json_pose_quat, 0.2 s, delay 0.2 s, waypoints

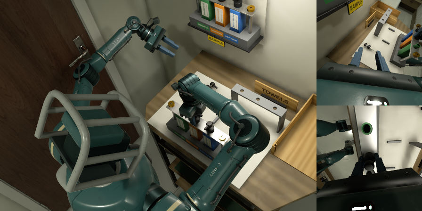R 422 28 182, -1 0 -100, 99 14 -1, 31. L 621 302 230, 27 -77 -57, -94 -33 0, 38. Base. Camera -20 -464 1203, 32 51 -80, 66 -72 -20
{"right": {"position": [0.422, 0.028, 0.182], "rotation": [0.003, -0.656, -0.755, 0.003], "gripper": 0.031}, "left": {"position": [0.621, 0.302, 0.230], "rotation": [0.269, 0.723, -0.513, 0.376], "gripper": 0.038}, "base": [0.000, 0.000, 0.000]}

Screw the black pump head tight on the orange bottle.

{"right": {"position": [0.422, 0.029, 0.184], "rotation": [0.000, -0.921, -0.391, 0.005], "gripper": 0.023}, "left": {"position": [0.621, 0.303, 0.230], "rotation": [0.266, 0.722, -0.518, 0.374]}}
